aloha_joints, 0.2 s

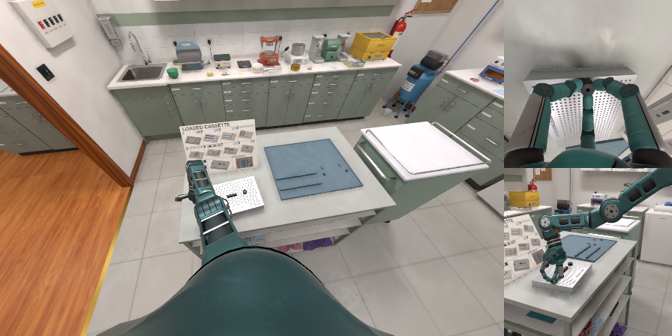R joints -29 45 38 18 -105 40, 513 254 59, 19 -4 -98, 97 -17 20, 19, tips 0 -19 152, 15 9 152, -15 9 152. Torso joints 810. Base. Camera 107 3 840, 63 2 -78, 3 -100 0
[-0.504, 0.779, 0.670, 0.313, -1.839, 0.702, 0.13, 0.000, -0.019, 0.152, 0.015, 0.009, 0.152, -0.015, 0.009, 0.152, 0.810, 0.000, 0.000, 0.000]

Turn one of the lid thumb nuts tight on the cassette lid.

[-0.488, 0.725, 0.779, 0.456, -1.713, 1.158, 0.03, 0.000, -0.010, 0.148, 0.005, 0.003, 0.147, -0.004, 0.003, 0.146, 0.810, 0.000, 0.000, 0.000]
